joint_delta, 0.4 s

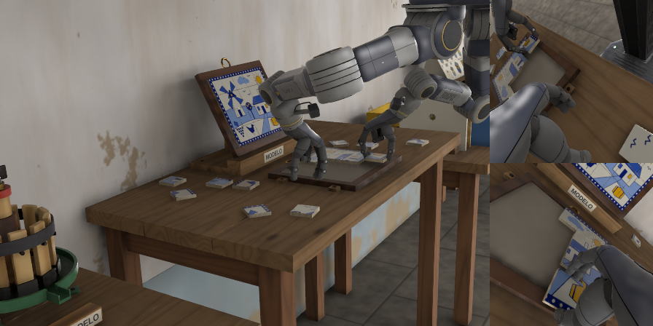R joints 62 28 -126 125 -12 -94 68, 322 -63 44, 1 0 -100, 100 0 1, 49, tips 15 12 124, 24 77 125, 7 77 125, -10 43 56, -22 42 51. L joints 69 79 -105 98 104 -71 -82, 371 257 67, 5 17 -98, 28 94 18, 68, tips 15 -5 125, 24 -88 125, 6 -88 126, -10 -40 66, -22 -39 60. Torso joints 637. Base. Camera -366 1534 522, 56 -78 -27, -82 -57 -5

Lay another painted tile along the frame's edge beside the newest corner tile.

R501501500500502501499485t502525496i499487498m499488497r500500500l500500500 L476512485414532303079499t500500500i500500501m500500500r500500500l501499499
